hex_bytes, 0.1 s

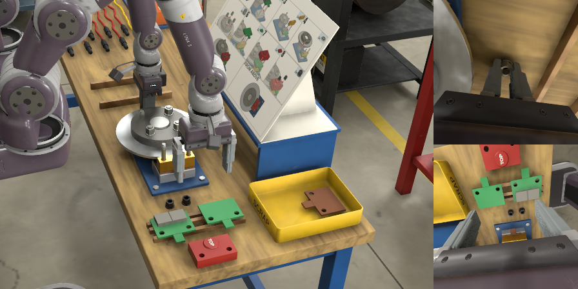R 23 909 1153, 0 100 0, -93 0 -36, 94. L -123 1050 1565, -1 100 0, -36 0 93, 18. Base. Camera 1070, 3 59 81, 100 -6 0

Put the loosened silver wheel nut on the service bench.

800800800800800800010800800800800800800AA3800800800
